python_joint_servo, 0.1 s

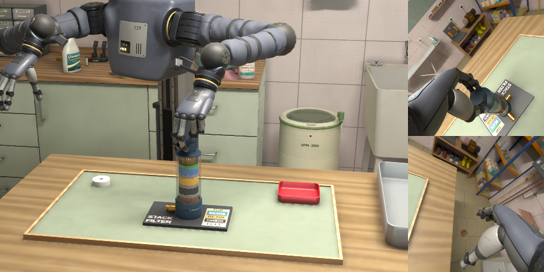R joints 81 15 -72 92 -134 94 -112, 594 7 241, 0 0 -100, 100 0 0, 96, tips 15 -12 123, 21 106 124, 4 106 125, -13 107 122, -28 104 102. L joints 113 86 -113 92 84 -53 13, 528 538 208, 0 0 -100, -100 -9 0, 29, tips 18 -25 124, 25 -69 125, 5 -68 125, -10 -43 56, -22 -42 50. Torso joints 746. Base. Camera 1605 1353 693, -77 -55 -33, -58 81 0
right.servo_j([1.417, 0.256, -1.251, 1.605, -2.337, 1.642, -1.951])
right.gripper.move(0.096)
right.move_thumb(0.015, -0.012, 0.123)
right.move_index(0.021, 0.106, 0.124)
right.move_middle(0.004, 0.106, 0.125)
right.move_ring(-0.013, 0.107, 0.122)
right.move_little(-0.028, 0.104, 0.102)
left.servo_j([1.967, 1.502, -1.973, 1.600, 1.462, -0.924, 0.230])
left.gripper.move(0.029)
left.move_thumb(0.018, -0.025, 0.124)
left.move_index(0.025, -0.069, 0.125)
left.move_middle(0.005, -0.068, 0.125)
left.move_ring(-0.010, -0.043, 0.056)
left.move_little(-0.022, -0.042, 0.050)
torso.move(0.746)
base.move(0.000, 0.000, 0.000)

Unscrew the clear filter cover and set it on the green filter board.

right.servo_j([1.417, 0.258, -1.250, 1.610, -2.337, 1.644, -1.949])
left.servo_j([1.961, 1.494, -1.962, 1.675, 1.250, -1.012, 0.607])
left.gripper.move(0.014)
left.move_thumb(0.019, -0.050, 0.116)
left.move_index(0.022, -0.053, 0.120)
left.move_middle(0.005, -0.057, 0.121)
left.move_little(-0.021, -0.041, 0.051)
